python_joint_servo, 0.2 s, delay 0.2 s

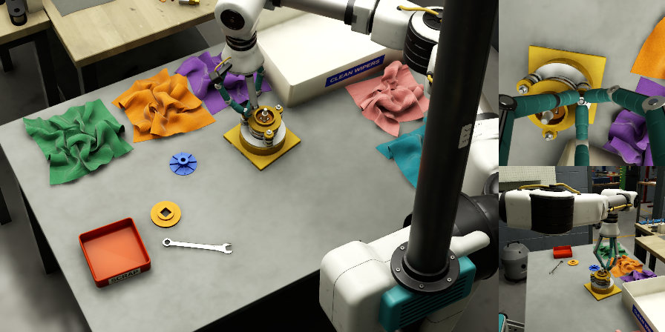R joints 96 22 -90 64 -95 91 -132, 672 -77 90, -7 -7 -100, 99 -10 -6, 6, tips 0 -10 199, 8 4 199, -8 5 199. Torso joints 196. Base. Camera -283 482 1468, 49 -30 -82, -45 -89 6
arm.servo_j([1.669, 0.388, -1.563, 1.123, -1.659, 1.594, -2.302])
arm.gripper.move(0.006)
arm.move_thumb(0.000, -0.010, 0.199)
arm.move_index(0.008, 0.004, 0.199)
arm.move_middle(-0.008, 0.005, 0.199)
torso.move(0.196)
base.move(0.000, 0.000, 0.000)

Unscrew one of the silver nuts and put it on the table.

arm.servo_j([1.681, 0.391, -1.558, 1.129, -1.653, 1.607, -2.299])
arm.gripper.move(0.000)
arm.move_thumb(0.000, -0.003, 0.197)
arm.move_index(0.001, -0.001, 0.196)
arm.move_middle(0.000, -0.001, 0.196)
